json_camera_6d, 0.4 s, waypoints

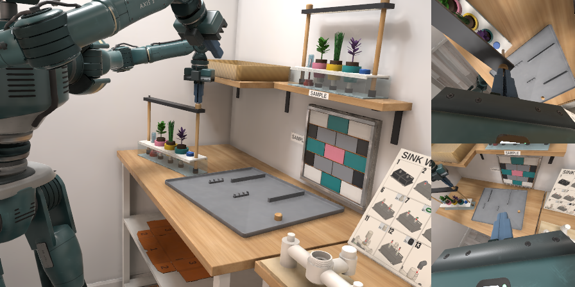R 4 -224 1002, 42 47 77, 82 17 -55, 0. L -67 -171 1588, -5 97 24, 94 12 -32, 4. Base. Camera 517, 5 -97 -24
{"right": {"position": [0.004, -0.224, 1.002], "rotation": [0.393, -0.865, 0.313, 0.818, 0.172, -0.549], "gripper": 0.000}, "left": {"position": [-0.067, -0.171, 1.588], "rotation": [0.340, -0.209, 0.917, 0.939, 0.125, -0.320], "gripper": 0.004}, "base": [0.000, 0.000, 0.000]}

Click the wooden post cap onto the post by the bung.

{"right": {"position": [0.004, -0.224, 1.002], "rotation": [0.393, -0.864, 0.314, 0.818, 0.173, -0.548], "gripper": 0.000}, "left": {"position": [-0.067, -0.167, 1.589], "rotation": [0.340, -0.209, 0.917, 0.939, 0.125, -0.320], "gripper": 0.007}, "base": [0.000, 0.000, 0.000]}
